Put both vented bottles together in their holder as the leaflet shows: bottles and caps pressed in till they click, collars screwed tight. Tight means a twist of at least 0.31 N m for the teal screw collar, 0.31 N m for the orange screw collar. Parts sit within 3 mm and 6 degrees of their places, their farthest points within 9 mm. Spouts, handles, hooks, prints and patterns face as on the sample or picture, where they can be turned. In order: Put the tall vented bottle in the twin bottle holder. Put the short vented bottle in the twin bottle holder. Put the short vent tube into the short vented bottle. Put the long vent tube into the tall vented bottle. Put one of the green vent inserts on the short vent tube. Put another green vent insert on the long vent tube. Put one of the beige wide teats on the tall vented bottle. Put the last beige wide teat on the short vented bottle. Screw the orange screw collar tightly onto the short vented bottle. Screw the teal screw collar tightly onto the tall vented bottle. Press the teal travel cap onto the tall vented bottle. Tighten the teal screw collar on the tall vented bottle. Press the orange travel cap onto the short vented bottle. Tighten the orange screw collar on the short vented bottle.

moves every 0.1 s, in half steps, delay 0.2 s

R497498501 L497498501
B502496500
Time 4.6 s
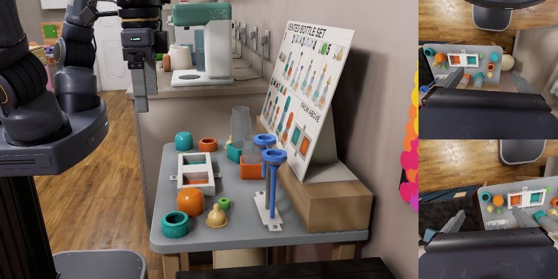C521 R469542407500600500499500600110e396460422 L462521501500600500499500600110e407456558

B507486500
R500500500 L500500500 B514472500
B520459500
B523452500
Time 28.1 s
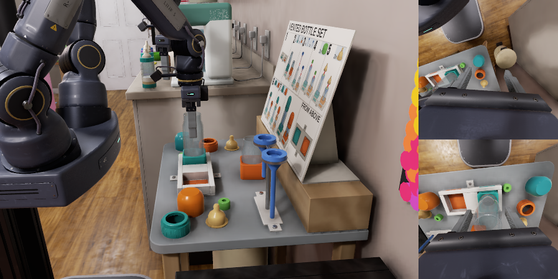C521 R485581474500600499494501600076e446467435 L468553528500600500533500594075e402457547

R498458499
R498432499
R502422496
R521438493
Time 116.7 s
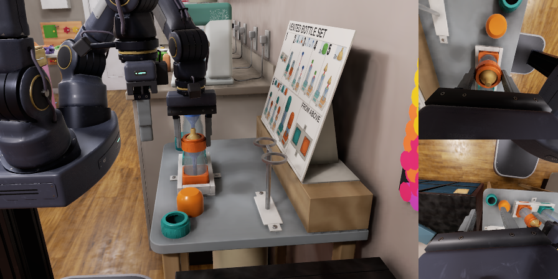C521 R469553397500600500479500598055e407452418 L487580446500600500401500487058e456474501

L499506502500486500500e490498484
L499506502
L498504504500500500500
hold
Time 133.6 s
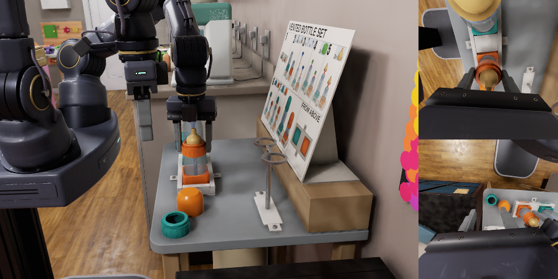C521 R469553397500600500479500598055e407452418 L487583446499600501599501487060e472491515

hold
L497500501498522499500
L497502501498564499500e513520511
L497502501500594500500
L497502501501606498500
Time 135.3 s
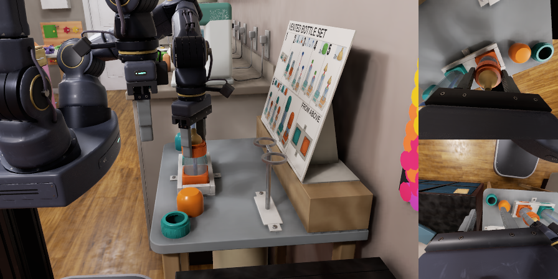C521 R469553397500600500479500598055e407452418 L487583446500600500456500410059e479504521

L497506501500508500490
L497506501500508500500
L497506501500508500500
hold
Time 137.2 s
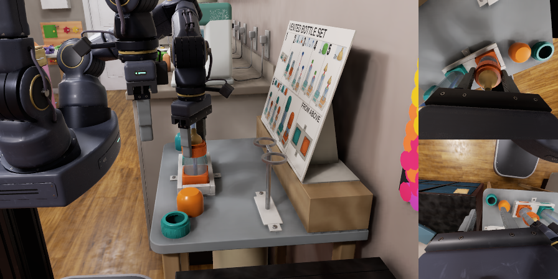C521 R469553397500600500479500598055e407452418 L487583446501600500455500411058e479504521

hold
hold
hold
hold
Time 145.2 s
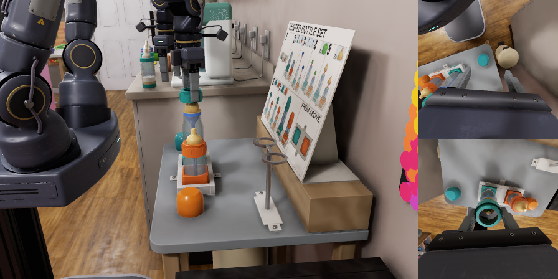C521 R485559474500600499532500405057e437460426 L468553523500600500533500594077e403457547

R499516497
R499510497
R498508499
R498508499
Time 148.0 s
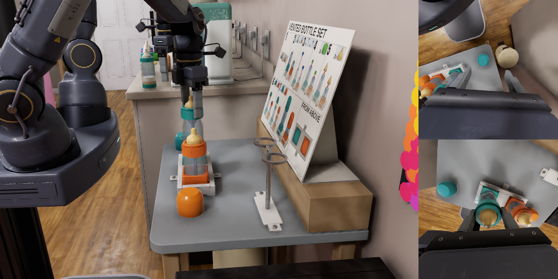C521 R485569474500600500540500408057e455470414 L467553523500600500533500594077e403457547

R498504499498614499500
R498504499500612500500
R498504499500612500500
R498504499500616500500
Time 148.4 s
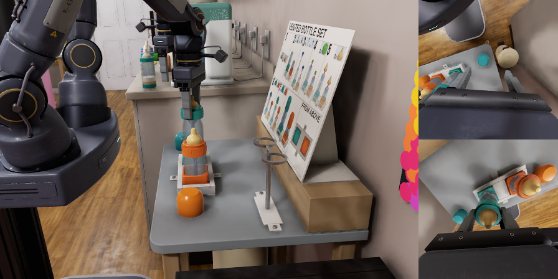C521 R485569474500600500462500408058e451467419 L467553523500600500533500594077e403457547

R498504499499612502500
R498504499499614502500e476490535
R498504499500614500500
R498504499499614502500
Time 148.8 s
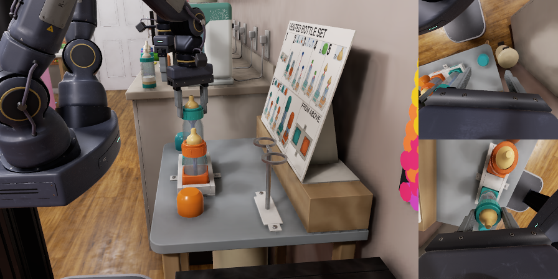C521 R485569474500600500407500464058e447464424 L467553523500600500533500594077e404457547

R498504499499616502500
R498504499500614500500
R498504499500614500500
R498504499499612502500
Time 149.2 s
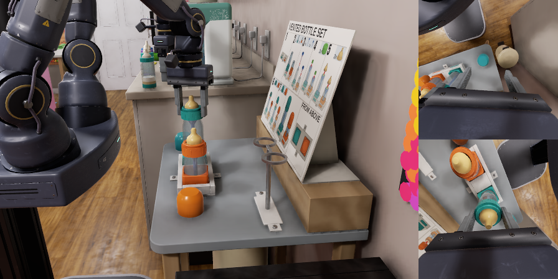C521 R485569474500600500410500544058e441462430 L467553523500600500533500594077e403457547

R498504499500614500500
R498504499500612500500
R498504499502612501500e474502543
R498504499500616500500
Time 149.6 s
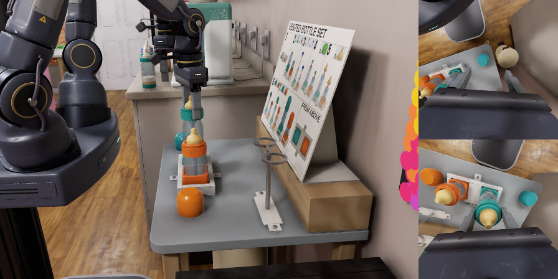C521 R485569474500600500469500595058e437462437 L467553523500600500533500594077e403457547

R498504499500614500500
R498504499500616500500
R498504499500614500500
R498504499501612498500
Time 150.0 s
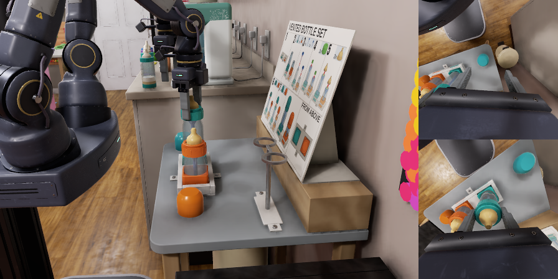C521 R485569474500600500549500587058e431462445 L468553523500600500533500594077e403457547

R498504499501612498500
R498504499500612500500
R498504499500614500500
R498504499501606498500
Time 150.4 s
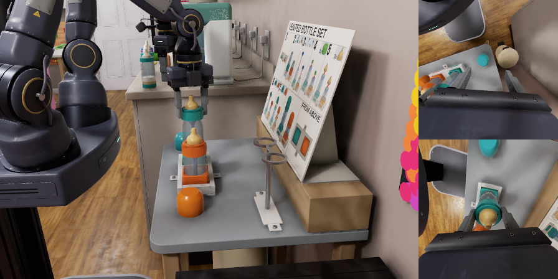C521 R485569474500600500597500525058e426464454 L468553523500600500533500594077e403457547

R498504499501568498500
R498504499500528500500
hold
hold
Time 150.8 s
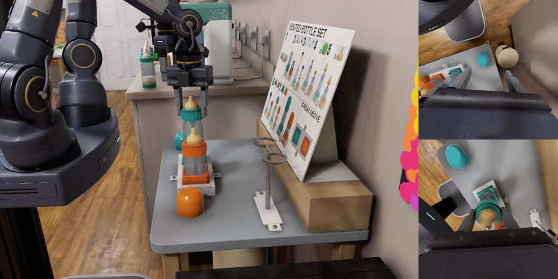C521 R485570474500600500594500466058e421467461 L467553523500600500533500594077e403457547

R498504499500500500510
R498504499500500500509
hold
hold
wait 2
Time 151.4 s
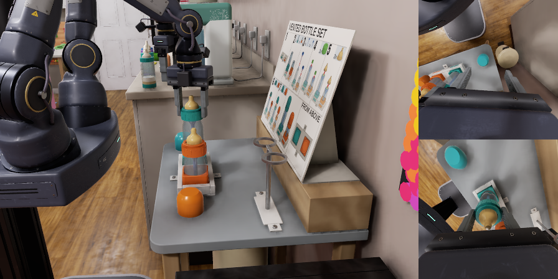C521 R485570474500600500594500466066e421467462 L467553523500600500533500594077e403457547

R498496499501494498500
R498496499501456498500
R498496499500414500500e515486470
R499496497500394500500
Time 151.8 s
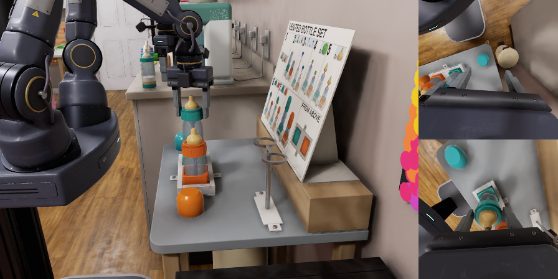C521 R485570475500600500596500471067e421467462 L468553523500600500533500594077e403457547

R499496497500390500500
R497498496500390500500
R496498498500388500500
R498498499500388500500
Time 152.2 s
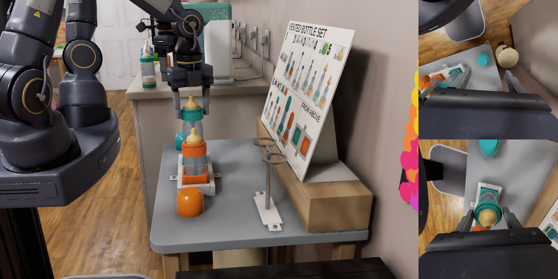C521 R485570474500600500589500545067e426464454 L468553523500600500533500594077e403457547

R498498499500388500500
R499500497500390500500
R497500496502390501500
R496500498502390501500
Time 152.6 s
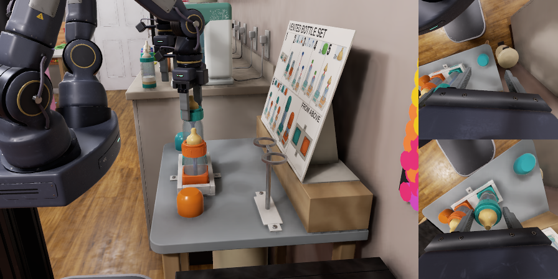C521 R485570475500600500527500596067e431462445 L468553523500600500533500594077e403457547

R498498499500388500500e522502471
R498498499500388500500
R498498499500388500500
R499498497500388500500
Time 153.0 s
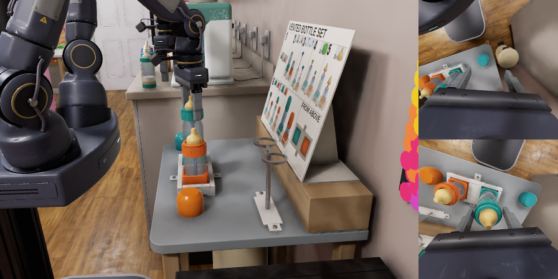C521 R485570474499600500449500586067e437462437 L468554523500600500533500594077e403457547

R499500497500388500500
R498500499500388500500
R498500499500388500500
R498498499500390500500
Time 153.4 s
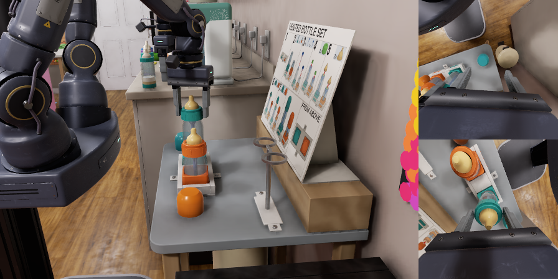C521 R485570474499600500402499522067e442463430 L468553523500600500533500594077e403457547

R499498497500394500500e518506478
R498498499500432500500
R496500498500474500500
hold
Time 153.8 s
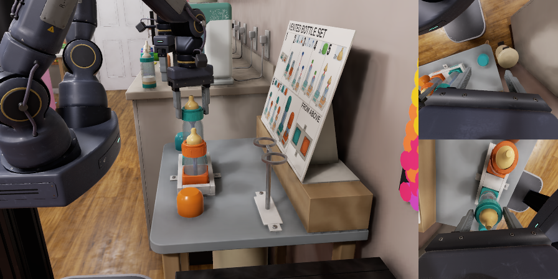C521 R485569474500600499414499449067e447465425 L468553523500600500533500594077e403457547

hold
R498498499501500498497
hold
R498498499500500500500
R499500497500500500496
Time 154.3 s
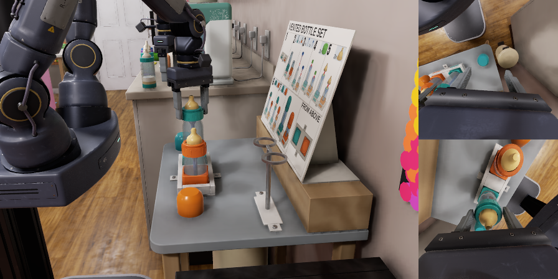C521 R485570474500600499416499445067e447465424 L468553523500600500533500594077e403457547

hold
R498498499500500500497
hold
R498498499500500500497
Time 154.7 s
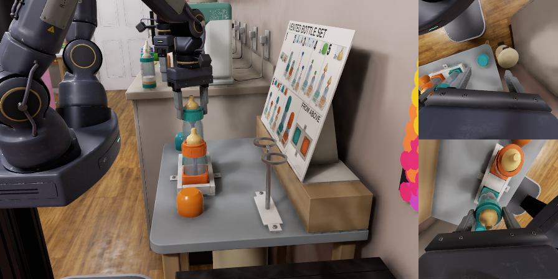C521 R485570474500600499416500445063e447465424 L468553523500600500533500594077e403457547

hold
R498500499
R498500499500508500500
R498502499500546500500
R498504499500586500500
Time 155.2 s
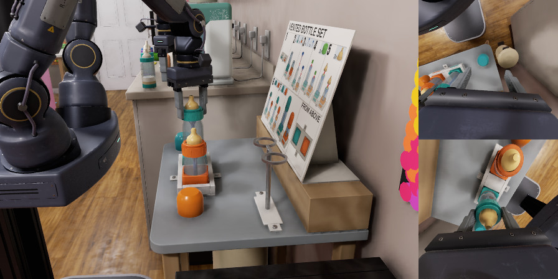C521 R485570474500600499416499445058e447465424 L467553523500600500533500594077e403457547

R498504499500606500500
R498504499500610500500
R498504499500610500500
R498504499500612500500
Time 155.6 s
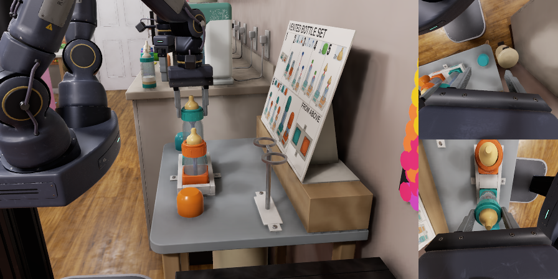C521 R485570474499600499400499493058e444464428 L467553523500600500533500594077e403457547

R498504499501612498500
R498504499501612498500e472496538
R498504499500612500500
R498504499500612500500
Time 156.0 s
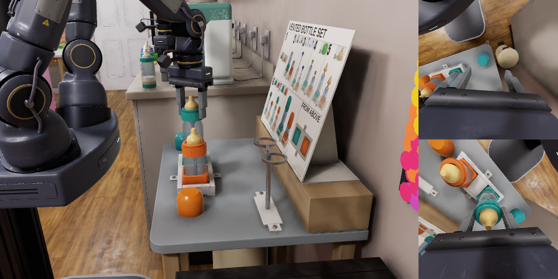C521 R485570474499600500425500567058e440462433 L468553523500600500533500594077e403457547

R498504499500612500500
R498504499500612500500
R498504499500612500500
R498504499500612500500
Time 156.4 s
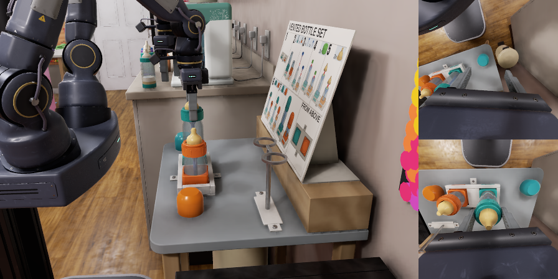C521 R485570474499600500496500600058e434462441 L467553523500600500533500594077e403457547

R497504501500616500500e469510549
R496502500500616500500
R497502501503614499500
R497502501503610499508
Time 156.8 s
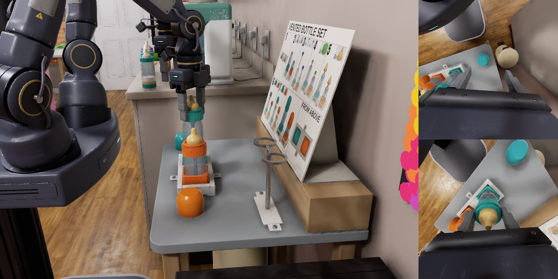C521 R485570474500600500569500573059e429463449 L468554523500600500533500594077e403457547

R498502499501572498508
R498502499501530498508
hold
hold
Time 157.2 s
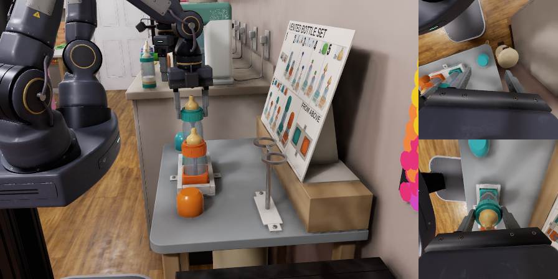C521 R485570475500600500599500515060e424465457 L467553523500600500533500594077e403457547

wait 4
R498504499500506500490
R498506499
R498506499500508500500
R498506499500508500500
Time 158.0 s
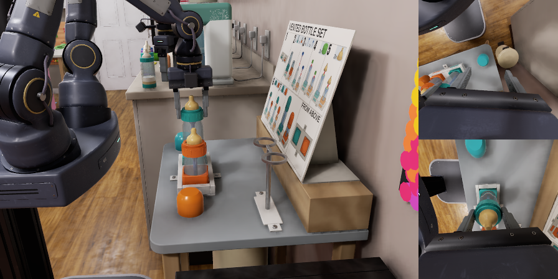C521 R485570474500600500599500511060e424465457 L467553523500600500533500594077e403457547

R498506499500510500500
hold
hold
R498506499500504500500
R498506499500498500500
R498506499500496500500
R498506499500494500500
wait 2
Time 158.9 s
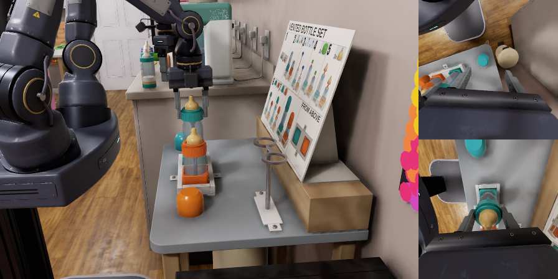C521 R485570474500600499599500512059e424466457 L467553523500600500533500594077e403457547

hold
R498506499500494500500
R498506499500490500500
R498506499500486500500
R498506499500486500500
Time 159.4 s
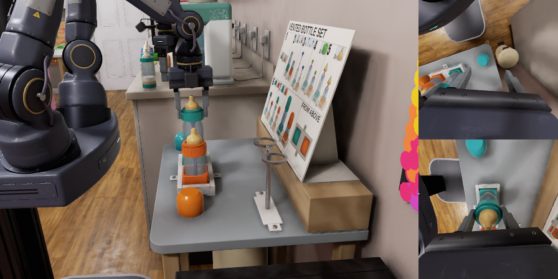C521 R485570474500600500599500514059e424465457 L467553523500600500533500594077e403457547

R498506499500488500500
hold
hold
R498506499500474500504
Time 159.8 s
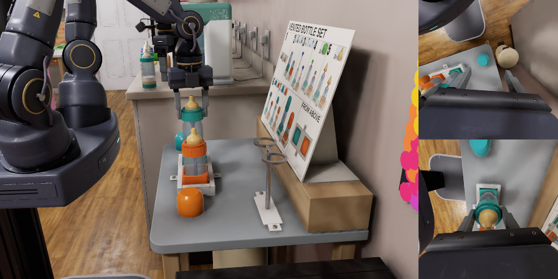C521 R485570474500600500598500521059e425465456 L467553523500600500533500594077e403457547

R498506499500450500500
R498506499500438500500
R498506499500442500500
R498506499500462500500
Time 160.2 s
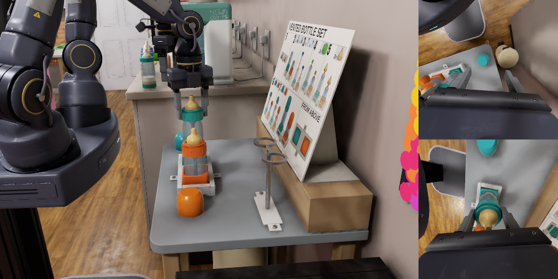C521 R485570474500600500593500538059e426464454 L467553523500600500533500594077e403457547

hold
hold
hold
hold
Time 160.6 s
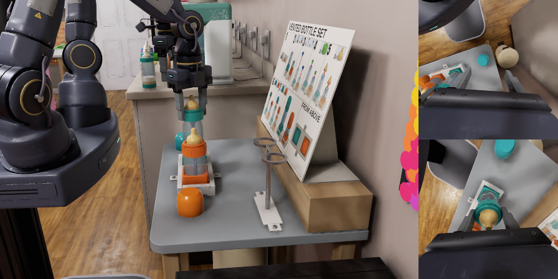C521 R485570474500600500579500561059e428463451 L467553523500600500533500594077e403457547

R498504499500498500510
R498504499500492500508
R498502499500460500500
R498500499500426500500
R499496497500410500500
R499496497501406498500e518492469
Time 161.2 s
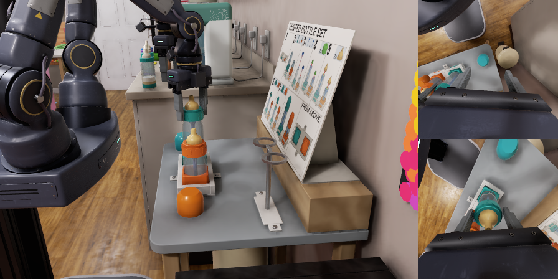C521 R485571475500600500572500569067e429463450 L468554523500600500533500594077e403457547

R498498499501406498500
R496498498500408500500
R496498498500408500500
R499498497500412500500
